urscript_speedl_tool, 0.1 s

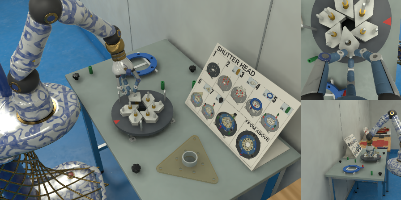R -125 901 1014, 22 94 -25, -97 24 6, 21, tips 0 -18 147, 16 9 147, -16 9 147. Base. Camera 994, -3 69 73, 100 4 0

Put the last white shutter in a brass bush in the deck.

speedl(in_tool([0.000, 0.000, 0.000, 0.00, 0.00, 0.00]), a=5)
rq_move(220)
set_thumb([0.000, 0.017, -0.002])
set_index([-0.016, -0.010, 0.000])
set_middle([0.016, -0.005, 0.000])
set_base([0.000, 0.000, 0.00])
